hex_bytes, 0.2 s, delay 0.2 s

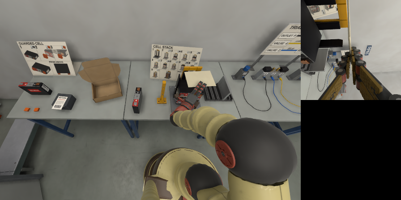R 317 590 450, 62 -2 78, -1 -100 -2, 2. Base. Camera 895, 0 86 50, 100 0 0

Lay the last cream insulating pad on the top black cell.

8067FA7EF8077F17FDFF2800800800
